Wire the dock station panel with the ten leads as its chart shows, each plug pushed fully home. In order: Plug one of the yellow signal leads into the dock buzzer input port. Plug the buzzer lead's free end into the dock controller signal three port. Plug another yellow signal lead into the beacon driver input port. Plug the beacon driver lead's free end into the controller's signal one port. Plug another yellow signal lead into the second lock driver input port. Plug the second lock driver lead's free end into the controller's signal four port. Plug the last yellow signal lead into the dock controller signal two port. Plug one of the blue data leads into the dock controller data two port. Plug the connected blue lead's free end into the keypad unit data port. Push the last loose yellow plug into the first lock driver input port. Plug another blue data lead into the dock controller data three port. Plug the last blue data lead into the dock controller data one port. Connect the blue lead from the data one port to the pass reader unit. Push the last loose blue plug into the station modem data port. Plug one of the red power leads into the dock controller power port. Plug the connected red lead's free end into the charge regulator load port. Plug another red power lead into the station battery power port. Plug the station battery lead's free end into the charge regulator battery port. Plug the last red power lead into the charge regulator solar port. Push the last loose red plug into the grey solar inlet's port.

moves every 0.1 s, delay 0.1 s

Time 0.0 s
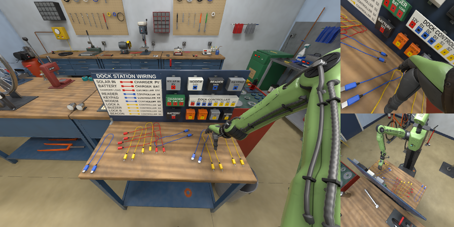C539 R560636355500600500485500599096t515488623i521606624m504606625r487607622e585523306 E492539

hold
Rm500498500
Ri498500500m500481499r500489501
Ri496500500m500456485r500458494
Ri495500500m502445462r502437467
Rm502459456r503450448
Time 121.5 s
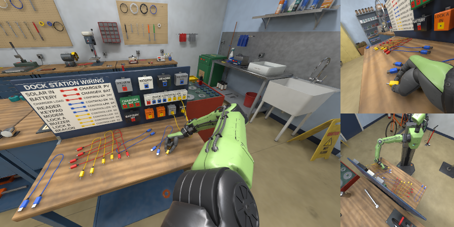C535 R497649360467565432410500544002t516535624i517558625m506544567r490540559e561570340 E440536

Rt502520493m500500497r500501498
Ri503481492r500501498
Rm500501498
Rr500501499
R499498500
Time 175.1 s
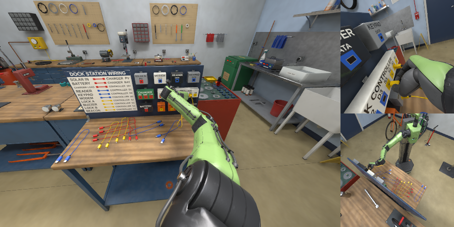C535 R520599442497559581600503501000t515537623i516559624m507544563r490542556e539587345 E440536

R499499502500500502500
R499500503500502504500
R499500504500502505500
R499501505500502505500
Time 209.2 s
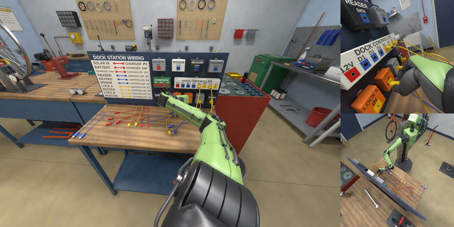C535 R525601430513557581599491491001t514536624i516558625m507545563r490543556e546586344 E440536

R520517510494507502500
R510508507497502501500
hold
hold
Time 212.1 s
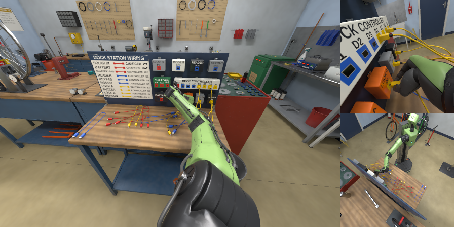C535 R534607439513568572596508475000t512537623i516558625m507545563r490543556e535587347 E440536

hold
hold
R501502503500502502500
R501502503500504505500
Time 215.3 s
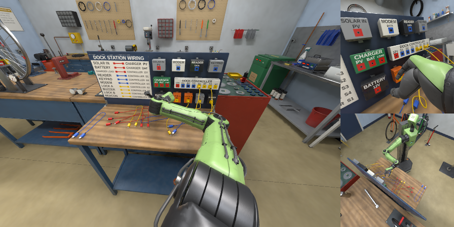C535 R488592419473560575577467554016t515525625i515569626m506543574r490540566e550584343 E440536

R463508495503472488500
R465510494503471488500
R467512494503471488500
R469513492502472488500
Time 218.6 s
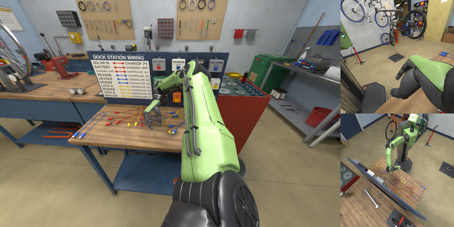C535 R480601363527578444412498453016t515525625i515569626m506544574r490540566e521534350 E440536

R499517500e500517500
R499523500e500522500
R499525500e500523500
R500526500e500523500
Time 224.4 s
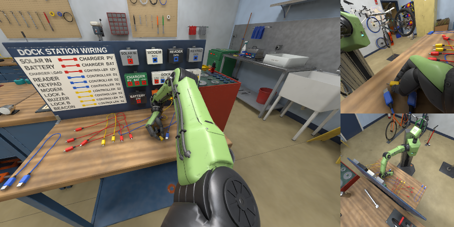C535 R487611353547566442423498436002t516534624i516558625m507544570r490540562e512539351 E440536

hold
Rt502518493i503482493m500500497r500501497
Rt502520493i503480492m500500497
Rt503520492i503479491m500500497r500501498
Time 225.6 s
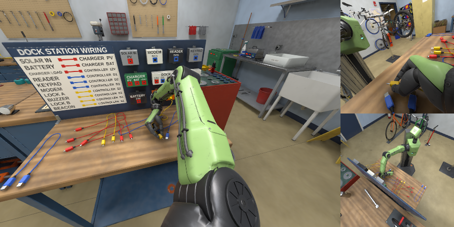C535 R486606353544566439421497439002t516535624i516558625m507545563r490543556e513537350 E440536

R475479492502525502500
R469488492501528503500t503524490i505475488r500501500
R464492492500528504500t504528488i506471486
R461492492498528504500t504532485i507467483
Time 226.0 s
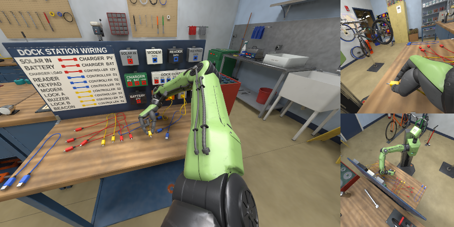C535 R473598349517569429404495472002t516535624i516558625m507545563r490543556e530533349 E440536

R460490493496527505500t505536481i508464479
R459488495495527506500t506540478i509462476
R460485499495527508500t506542476i509460474
R461483503495527510500
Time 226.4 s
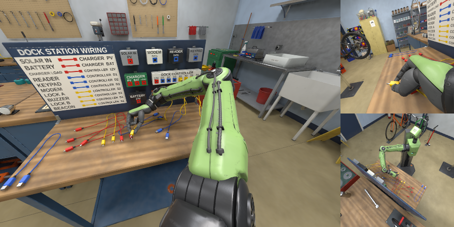C535 R454593346483564425401487512001t516535624i516557625m507545563r490543556e542538347 E440536

R463481507496526511500
R467479511497526511500
R471477516497526512500
R476476519498526512500
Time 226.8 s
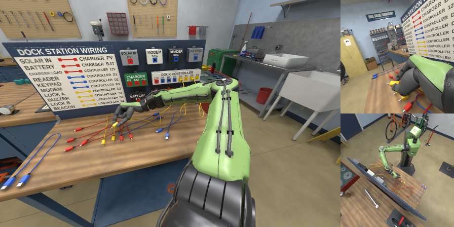C535 R438583350446554436416474548000t516536624i516557625m507545563r490543556e550546346 E440536

R481476522498526512500
R486476524499526512500
R492476525499526511500
R497477526499526510500
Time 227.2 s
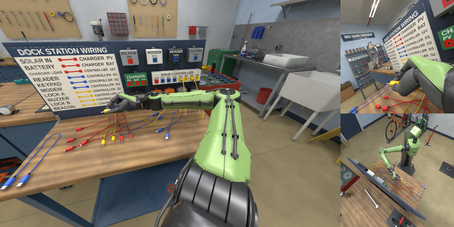C535 R430572361417541461446464576000t516536624i516557625m507545563r490543556e553555345 E440536

R503479526498526510500
R508480526498526509500
R514483526498526508500t506540477i510459473
R518486525497526507500e497520500
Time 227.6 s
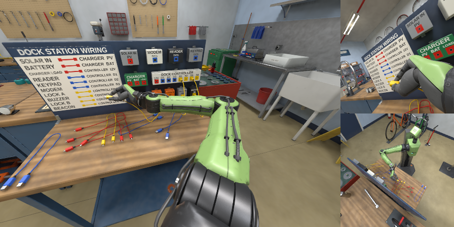C535 R431562373404528496485461591000t516536624i516557625m507545563r490543556e554563345 E440536

R523489523497526505500
R527492520496526504500
R531497517495526503500
R533500516495526502500
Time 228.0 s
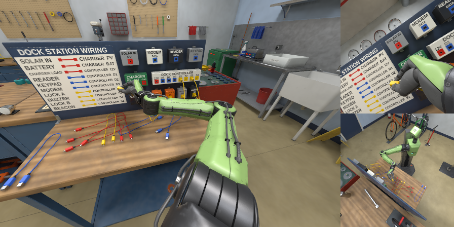C535 R442558385408521532524467591000t516536624i516557625m507545563r490543556e552569345 E440536

R535503513494526501500
R537506508492526500500
R534507504492522499500
R526507502494516499500
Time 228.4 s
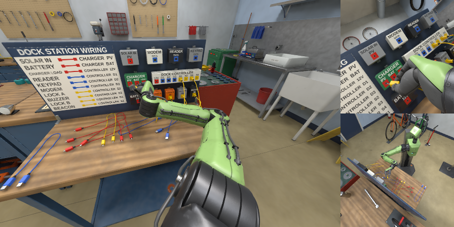C535 R458560390425526561557477579000t516536624i516558625m507545563r490543556e548579345 E440536

R517505501496510499500
R508502500
Rt504534483i508464479
Rt503527488i506470485m500501498r500501498
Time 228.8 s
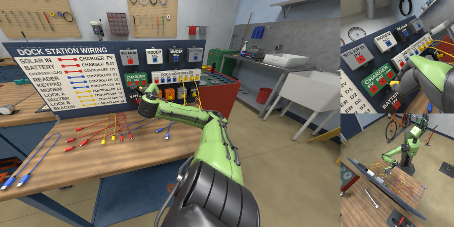C535 R464561391433529569566480573000t516536624i516557625m507545563r490543556e547581345 E440536

Rt502519493i504478490
Rt502519493i504479491m500500499r500500499 B498500496
Rm500500501r500499501 B492500482
R501499500500501500500 B485500463
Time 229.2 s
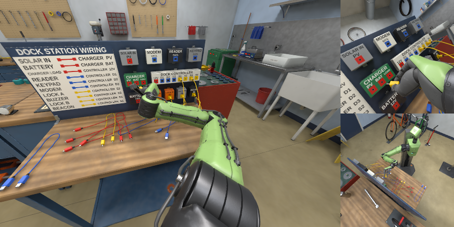C535 R464562391434530569566479572002t516534624i516557625m507546561r490544554e546581345 E440536

R504498499 B479501450
B477501445
B479501451
B484501463
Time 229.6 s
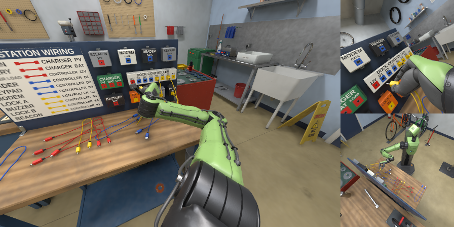C535 R464561391434529569566480572002t516534624i516557625m507546562r490543555e542581346 E440536

B492500481
hold
R496501501
R498501500500500500500
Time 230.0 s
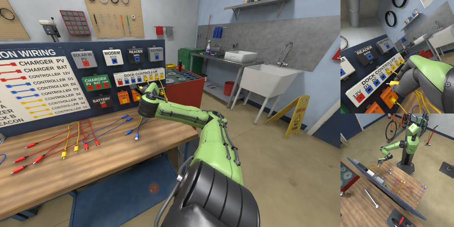C535 R464561391434530569566480572002t516534624i516557625m507546562r490543555e547581345 E440536

R501499499500500500500
R501499499
hold
hold
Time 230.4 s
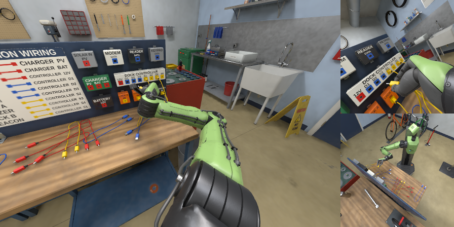C535 R464561391434530569566480572002t516534624i516557625m507546562r490543555e546582345 E440536

hold
hold
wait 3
R502494508501502499500
R505487518501504498500
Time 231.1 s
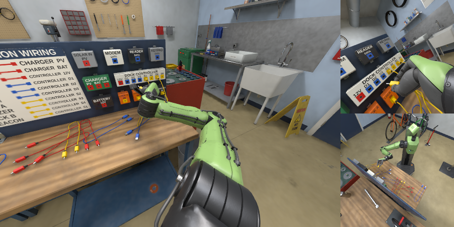C535 R464561391434530569566480572002t516534624i516557625m507546562r490543555e546582345 E440536

R510481528501507498500
R516476536500509498500
R522476539498511497500t503522492i504477490m500499501
R526480537496512497500t503527489i505473487
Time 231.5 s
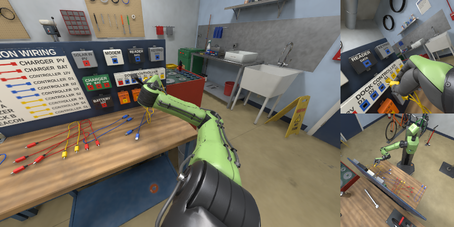C535 R469554403442531575572477566002t516534624i516557625m507546562r490543555e542582346 E440536

R532485535492514498500t504531486i506469483
R537493531489515498500t505535483i507466480
R536504524485515499500t505538480i508463477
R533513517482514500500t506542476i509460473
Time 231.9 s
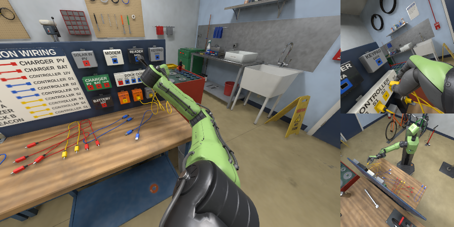C535 R482548419458543580583481553001t516534624i516557625m507545563r490543555e535580348 E440536

R524521518480511501500
R516525522481507502500
R504521522488502503500t504537480i508462476
R497513518495499503500t505540477i509459473
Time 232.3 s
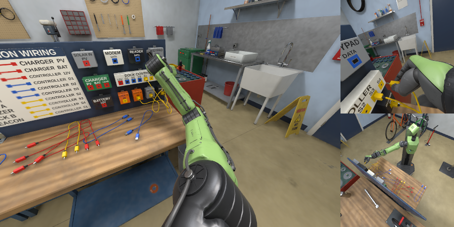C535 R493557428469565570590496543000t517536624i516557625m507545563r490543555e526579350 E440536

R497505510
Rt505538479i509461475
Rt503531486i507467482m500501499r500501499
Rt502523491i505474488m500501498
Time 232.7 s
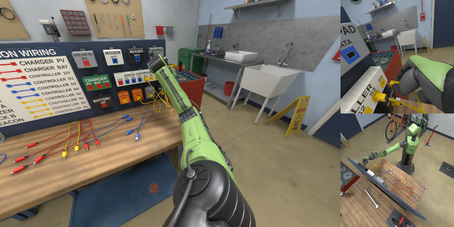C535 R492560432467567567590501544000t517536624i516557625m507545563r490543555e523579350 E440536

Rt501519493i504479491
Rm499500500
Rm500500501r500500501
hold
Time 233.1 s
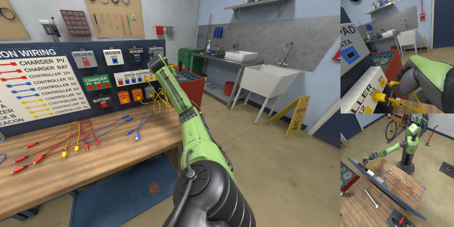C535 R492560432467567567590501544002t516534624i516557625m507546561r490544555e523579350 E440536

hold
R499500500
hold
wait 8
R499499503497501503500
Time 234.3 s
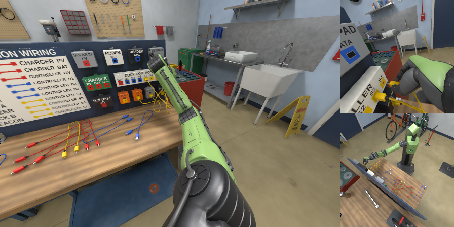C535 R492560432467567567590501544002t516534624i516557625m507546562r490544556e523579350 E440536

R498499506494501507500
R497499506496501506500
R497500505498500503500
R499500504499500502500r500499500
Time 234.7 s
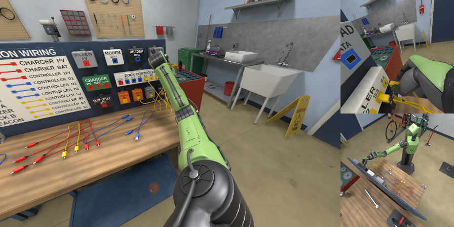C535 R491560435463568563590510542002t516534624i516557625m507546562r490544556e519577351 E440536

R499499503
R499499503500500501500
R499500503500500501500
hold
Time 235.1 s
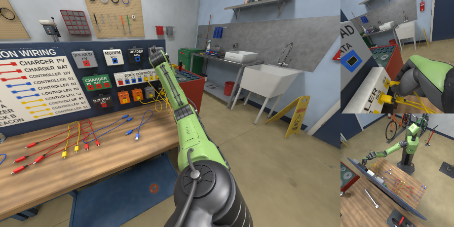C535 R490560436461568563590512543002t516534624i516557625m507546562r490543556e517576351 E440536

Rt502522491i504477489m500499501
Rt503527489i505473487
Rt504531486i506469483
Rt504534483i506466480
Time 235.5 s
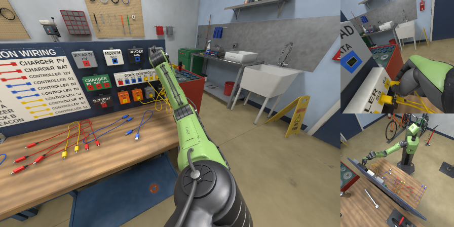C535 R490560436461567563590513543002t516534624i517557625m507545563r490543556e517576351 E440536

Rt506538480i508463477
Rt506542476i509460473
hold
Rt506541477
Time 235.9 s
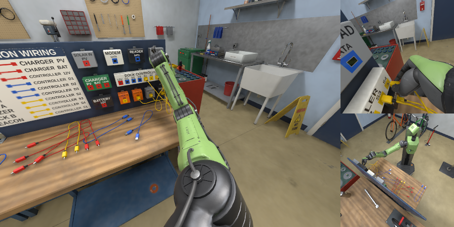C535 R490560436461567563590512543001t516535624i516557625m507545563r490543556e517576351 E440536

hold
hold
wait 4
R499500500498503505500
R499500500496506509500t506539478
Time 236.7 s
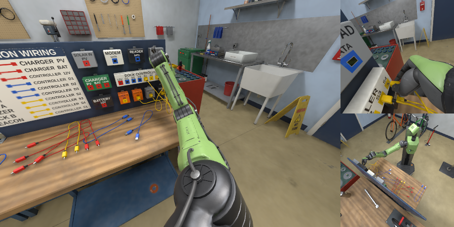C535 R490560436461567563590513542001t516536624i516557625m507545563r490543556e517576351 E440536

R498501501496505509500
R498501503496504507500i509460474
R498501504497503506500
R498502504498502505500t507538479
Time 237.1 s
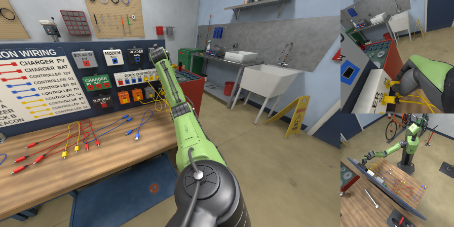C535 R489560437457566562590527534000t515536624i516558625m507545563r490543556e514574352 E440536

R498502504498502504500
R498501504498502504500
R497502505498502504500
R497502505498502504500
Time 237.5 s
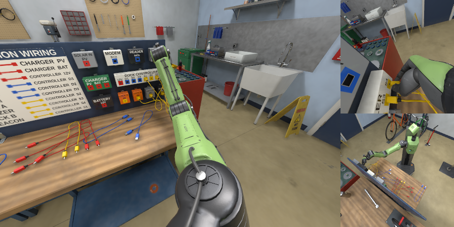C535 R489560438454565561589534530000t515536623i516558625m507545563r490543556e511572353 E440536

R496502506498502504500
R496503507499501504500
R496503507499500503500t509536480
R494504507
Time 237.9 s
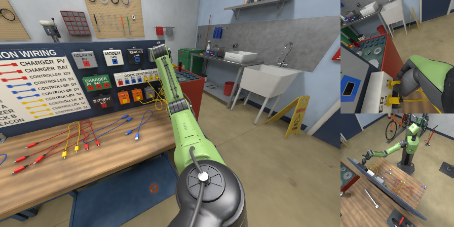C535 R488559439452564560588540527000t513537623i516559626m507545563r490543556e510570353 E440536

hold
Rt507537480i509459475
hold
hold
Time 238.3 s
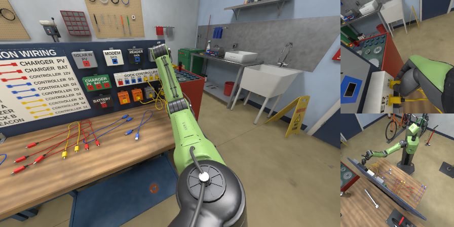C535 R488560440452564560587541527000t513537623i516559626m507545563r490543556e509569353 E440536

R497503504
hold
hold
hold
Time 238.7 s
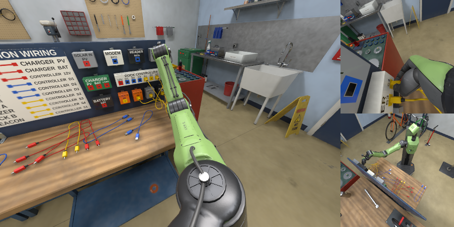C535 R488560440452564560587541527000t512538623i516559626m507545563r490543556e509569353 E440536

hold
hold
R498502501503497495500t503520492i504477490
R499501499505494490500t501500500i500499500
R500500499504496492500t500499500i499502500
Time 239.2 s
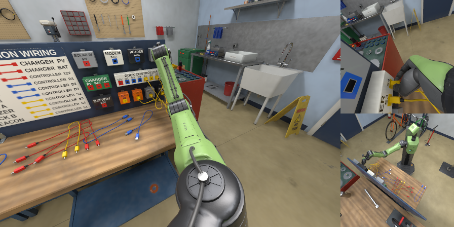C535 R488560439453565560588536530000t514537623i518559626m507545563r490543556e510570352 E440536

Rt499498500i498503500
R500500499t499498499i499503499
R501498498t500493500i499506500m500500502r500499502
R505490494501500499500i499505500m500500504r500498506
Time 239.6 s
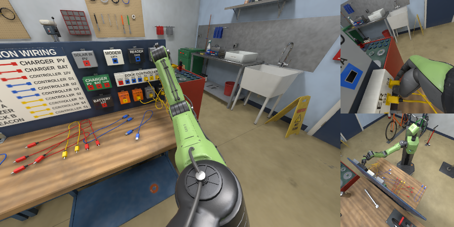C535 R489560438455565561589531533005t513534623i516563626m507545563r490543556e512572352 E440536

R508482489502500498500t501495501i499503500m500499504r500498508
R510474482506499495500t501498501m499499507r500498506
R508470478511497492500i500499500m499500504r500499504
R498477482515495490500m500501504
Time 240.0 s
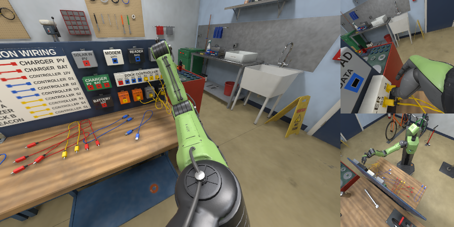C535 R492551433458563565590523536013t514528624i515567626m506543570r490540564e515572352 E440536

R487487488518492489500t501497500i500502500m500500502r500500502
R477495490518490488500m500500502
R472500486516488489500m500500502
R469502476514488490500m500500502
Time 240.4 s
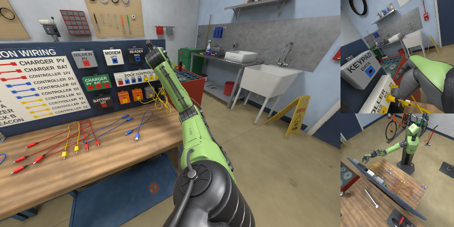C535 R486546427459552575586497550016t515525624i515569626m506544572r490540566e523577351 E440536

R472502467511489492500
R483500469506493495500
R493499476501498498500
R498499487
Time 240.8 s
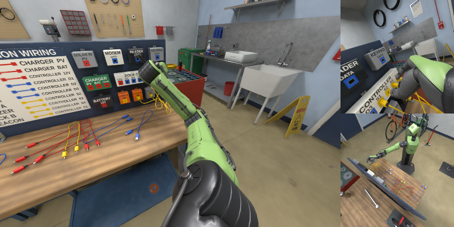C535 R477546414454546576578480559017t515525624i515569626m506544574r490540566e529582349 E440536

hold
hold
hold
hold
hold
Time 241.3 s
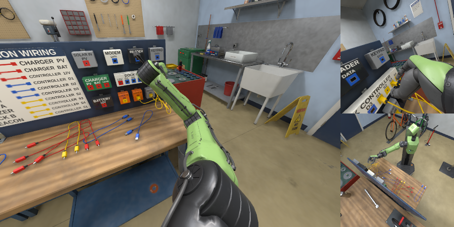C535 R477546412454547576578481559017t515525624i515569626m506544574r490540566e529582349 E440536

B500500503
B499500511
B499500523
B498500535
R498500499 B497500546
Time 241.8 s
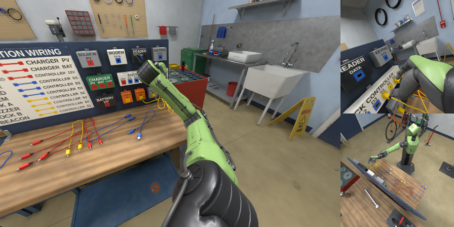C535 R477546412454547576578481559017t515525624i515570626m506544574r490540566e527583349 E440536

R498500499 B496500556
R499499499500500500500 B496500564
B496500569
B496500573
